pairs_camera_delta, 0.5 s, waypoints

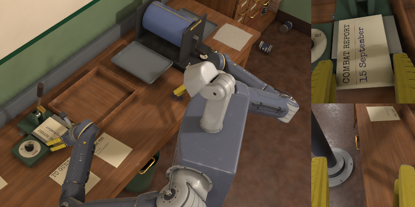R 138 2 1897, -62 78 7, -69 -58 44, 110. L -414 146 1822, -61 14 78, 58 -58 57, 97. Camera 1537, 8 -65 -75

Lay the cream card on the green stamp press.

L: position x=-1 y=+0 z=+0 rotation rx=+0.0 ry=+0.0 rz=+0.0 grip=+11
